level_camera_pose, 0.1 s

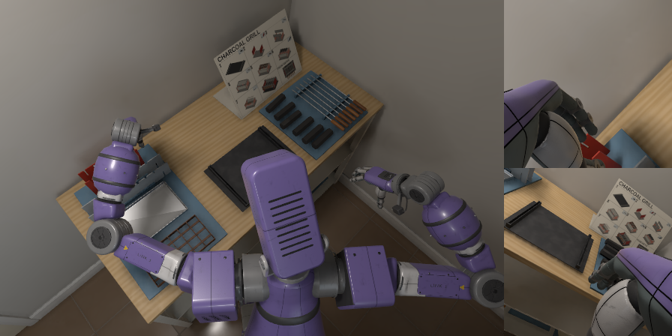R 381 970 417, -1 100 0, -62 0 79, 96, tips 15 -12 123, 21 106 124, 4 106 125, -13 107 122. L -378 978 612, 1 100 -1, 48 -1 -88, 29, tips 15 -25 124, 24 -69 125, 6 -69 125, -10 -40 66. Base. Camera 1222, 1 89 46, 100 -1 0
R595742354499600500438500579096t500500500i500500500m500500500r500500500 L405745403501600499548499412029t500500500i500500500m500500500r500500500 B500500500

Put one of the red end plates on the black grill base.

L393751402501600500554499416030t500499500
